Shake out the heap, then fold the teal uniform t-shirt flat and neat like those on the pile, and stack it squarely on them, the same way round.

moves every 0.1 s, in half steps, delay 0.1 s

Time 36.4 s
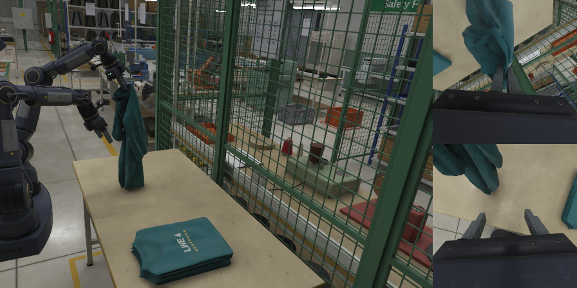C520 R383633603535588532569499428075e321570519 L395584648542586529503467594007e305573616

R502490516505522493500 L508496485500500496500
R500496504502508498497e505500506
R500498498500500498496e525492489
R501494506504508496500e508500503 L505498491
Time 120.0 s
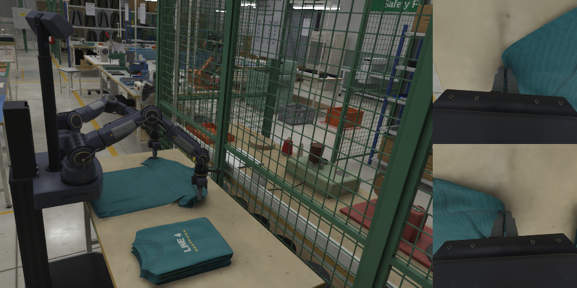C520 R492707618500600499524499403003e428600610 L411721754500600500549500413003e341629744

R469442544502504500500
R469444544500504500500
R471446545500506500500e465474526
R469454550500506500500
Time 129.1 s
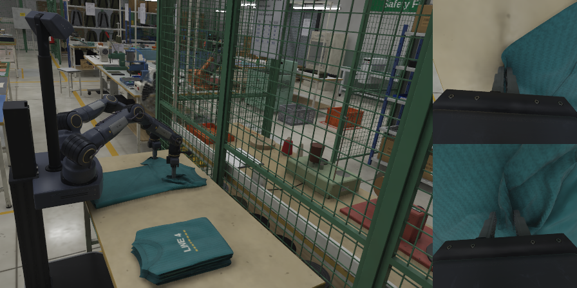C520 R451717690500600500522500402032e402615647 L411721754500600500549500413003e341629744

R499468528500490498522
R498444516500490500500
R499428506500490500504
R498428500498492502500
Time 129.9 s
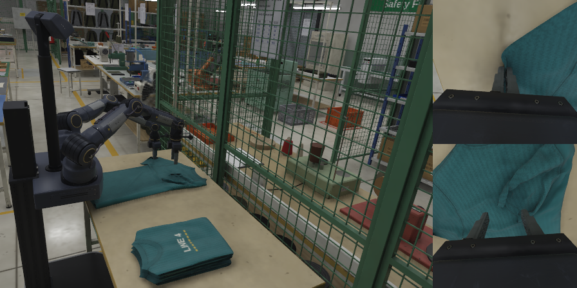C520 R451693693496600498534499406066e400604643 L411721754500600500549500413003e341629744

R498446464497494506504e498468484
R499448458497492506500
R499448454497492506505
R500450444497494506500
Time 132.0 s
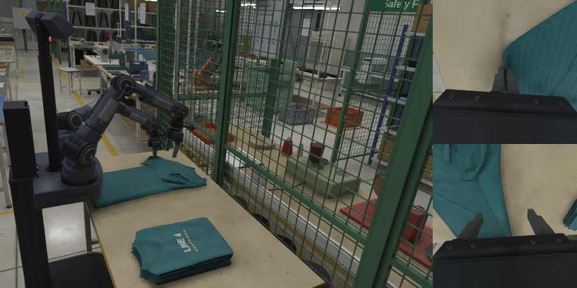C520 R451664644483598489552500414094e398572615 L411717753500600500550500413003e340625743

R499490474500494502500 L511428471502500500500
R499490474500494500500 L515434468e503466492
R499490472500494500500 L520438462500498500500e509476491
R499490474500492500500 L523442455
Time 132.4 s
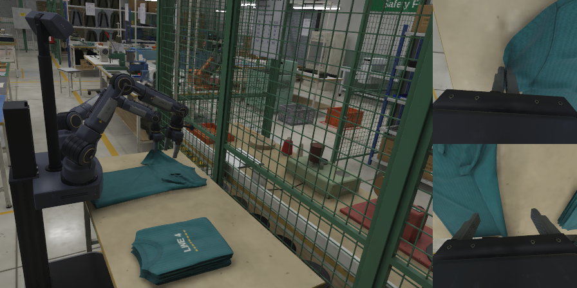C520 R451661639483598489555500417099e397570612 L414702748500600501550501414003e341616741

R501492474500492500500 L528446449
R501490474500494500500 L532452444
R499492476500494500500 L532464442
R498492478500494500500 L534472442
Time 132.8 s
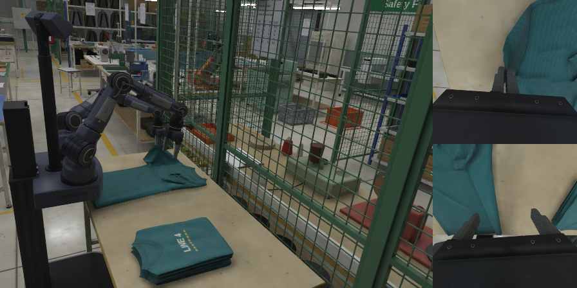C520 R451660633484598488560500420099e397568608 L421691736500600501551500414003e346610737

R498492478500496500500 L535478438e534500482
R500492480500496500500 L535482436
R500492480500496500500 L537486434
R500492482500496500500 L539494433
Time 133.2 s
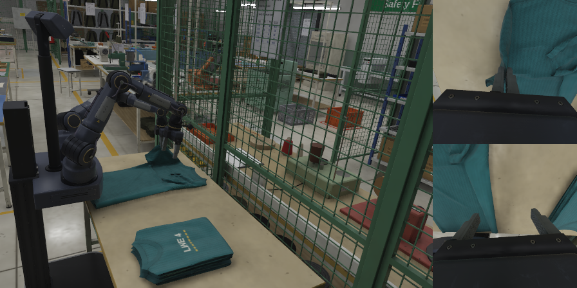C520 R451658629484598487563500422099e396566605 L429687723500600501551501414003e354609732

R498494482500496500500 L539504435
R498494484500496500500 L537510436
R499494488500496500500 L535516436e545522473
R499496490 L535522438
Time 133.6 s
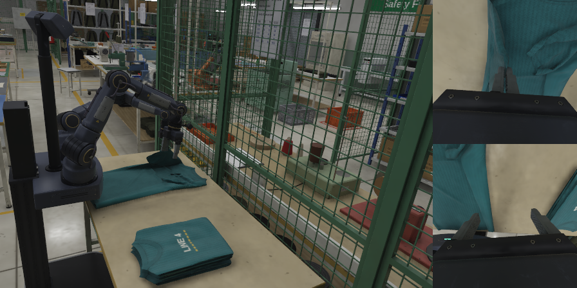C520 R451657626484598487565500424099e396565603 L437688708500600501551501414003e364612726

R499498492500498500500 L534528442
L532532444
L530542446
L527552451
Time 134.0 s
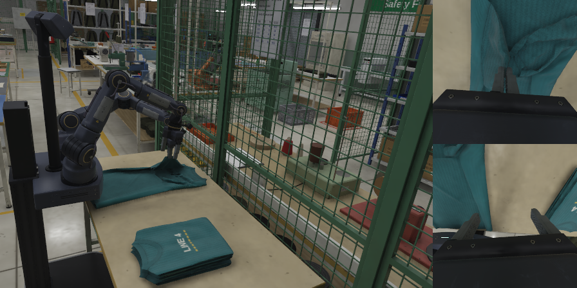C520 R451657625485598487566500425099e396565602 L445695696500600501551501414003e374617718

L523556457e533546474
L520558466500500498500
L513556472
L510554479
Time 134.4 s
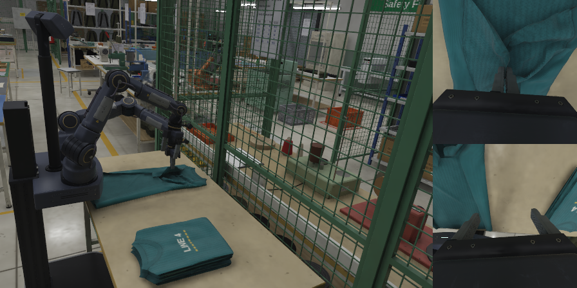C520 R451657625485598487566500425099e396565603 L450708687500600500551500414003e380626713

L506544485
L503530492
L500516496
hold
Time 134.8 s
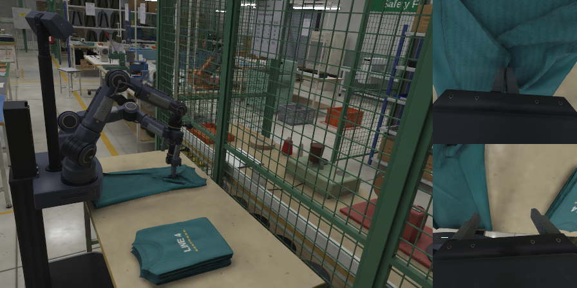C520 R451657625485598487566500425099e396565603 L451717684500600500551500414003e383630710

hold
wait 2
R496498500
hold
R496498500
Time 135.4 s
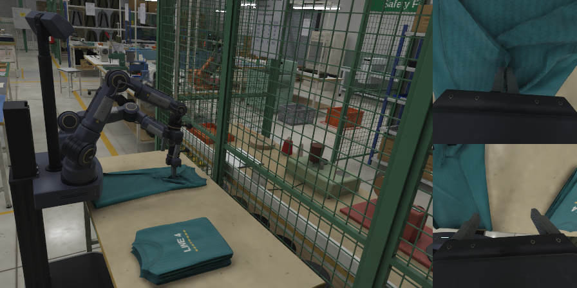C520 R451657625485598487566500425099e395565603 L451717684500600500551500414003e383630710

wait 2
L502500496
L503500492
L505500489500502500500
L505498491
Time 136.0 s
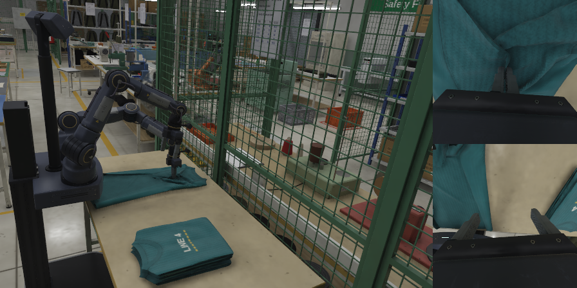C520 R451657625485598487566500425099e395565603 L452717683500600500551500414003e383631709

L501498494
hold
hold
hold
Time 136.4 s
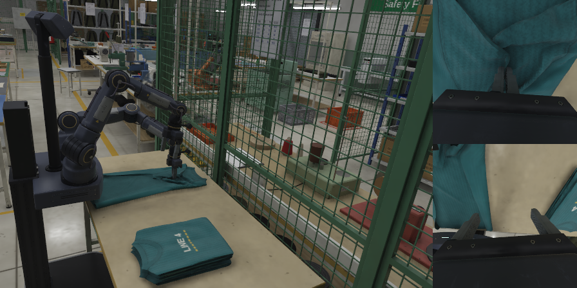C520 R451657625485598487566500425099e395565603 L453717682500600500550500413003e384631708

hold
L498498500500500500530
hold
hold
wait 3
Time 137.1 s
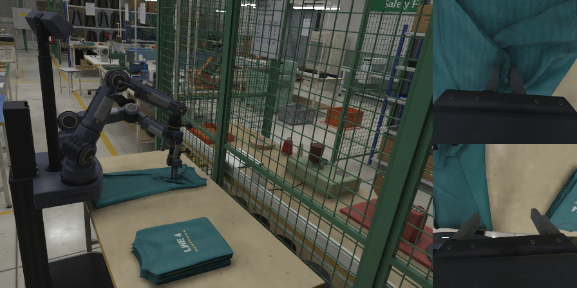C520 R451657625485598487566500425099e395565603 L453717682500600500550500413033e384631708

hold
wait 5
L512496481500500500503
L522490465500500500513
L517472470
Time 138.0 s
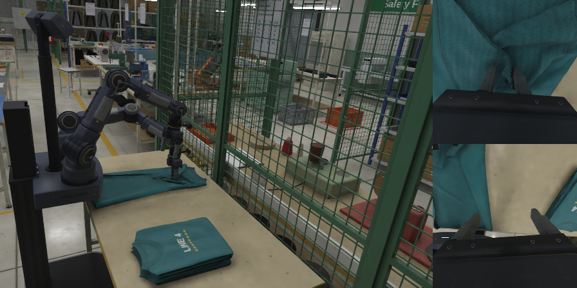C520 R451657625485598487566500425099e395565603 L455717680500600500550500413033e386632705

L505450487498500500523e503482494
L496430498e495470507
L489422505498500502506e489464511
L483420510498500504500e487462511
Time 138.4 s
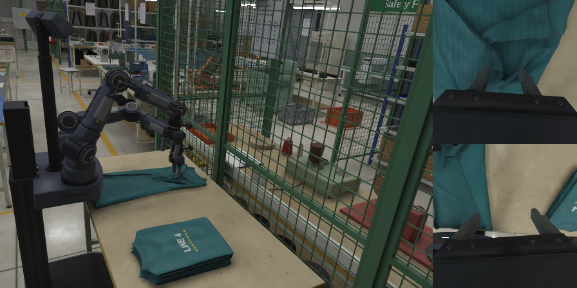C520 R451657625484598487566500425099e395565603 L456705677500600499550500413062e385625705

L477430511497500506506e485464512
L472434515497500506500e482464516
L466434518497500506506e476468523
L460438523497500506500
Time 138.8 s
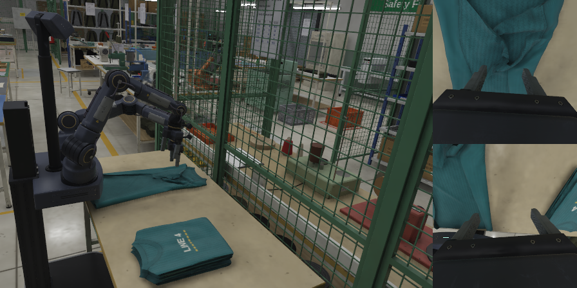C520 R451657625485598487566500425099e395565603 L451689680496600497550500413074e380616710

L455440525497500506506
L449440528497500506500
L445444530497500506506
L439448533497500506500
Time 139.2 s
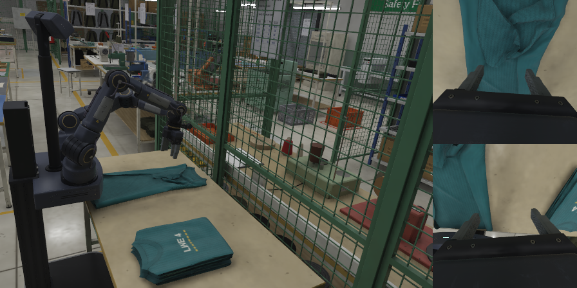C520 R451657625484598487566500425099e395565603 L441676686491599495550500413086e371608717

L434450536495500507505e448472536
L426450540495500509500e442474539
L426456542497500506505e439472535
L426462540497500506500e437472529
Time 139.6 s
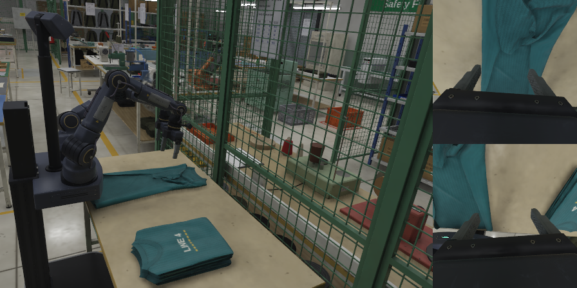C520 R451656625484598487566500425099e395565603 L426665695486599492550500413096e358600725

L432470536497500506500e442478525
L443476530e452484519
L460484523498500504500
L479492510
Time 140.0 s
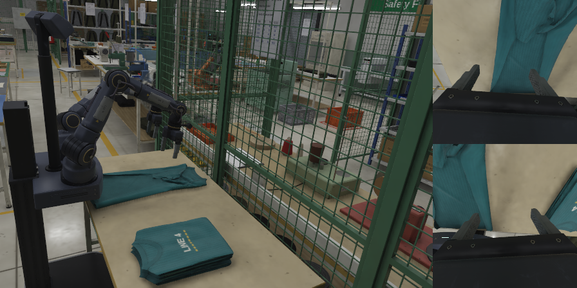C520 R451657625485598487566500425099e396565603 L413660703484598490550500413096e347596730

L492496501500500502503
L498498498
hold
hold
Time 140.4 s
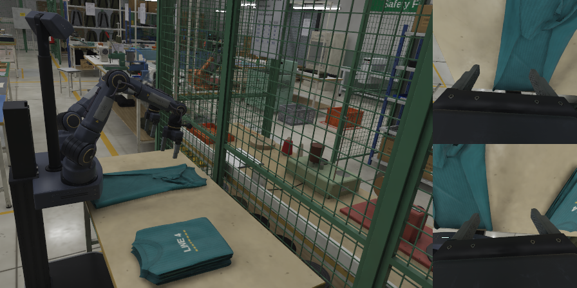C520 R451657625485598487566500425099e395565603 L411659704482598490550500413096e346596730

hold
hold
hold
B497500500
B489500500
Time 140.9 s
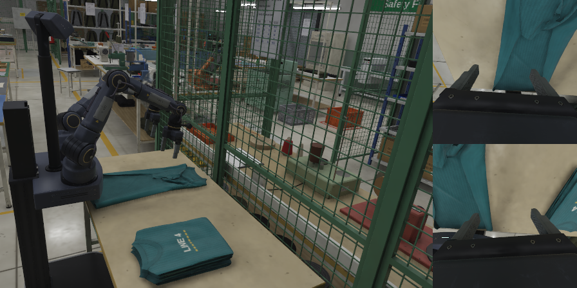C520 R451657625484598487566500425099e395565602 L411659704482598490550500413099e346596729

B477500499
B465500499
B455500499
B447500499
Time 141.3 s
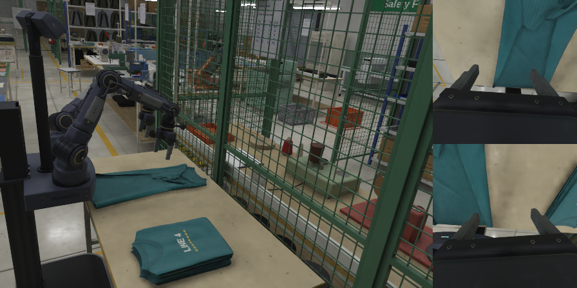C520 R438657618484598487566500425099e382565595 L399659696482598490550500413099e333595722

B442500499
B439500499
B435500498
B438500498
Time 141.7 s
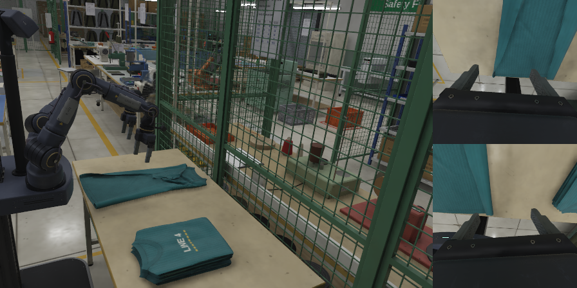C520 R414656604484598487566500425099e359565582 L376659683482598490549500413099e311596709

B441500499
R500500500 B449500499
B456500499
B466500499
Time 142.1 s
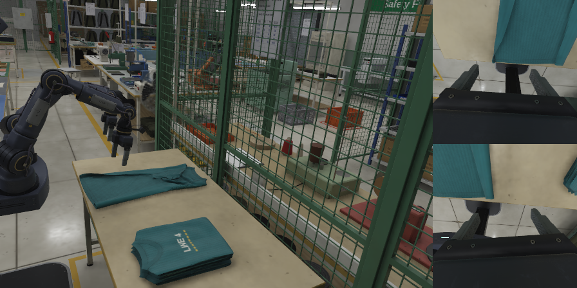C520 R394656593485598487565500424099e339565571 L355659672482598490549500413099e291596698

B478500499
B490500500
hold
hold
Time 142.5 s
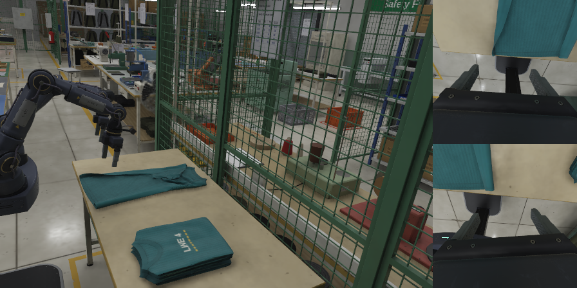C520 R389657590484598487565500424099e334565568 L350659669482598490549500413099e286596695

hold
hold
hold
hold
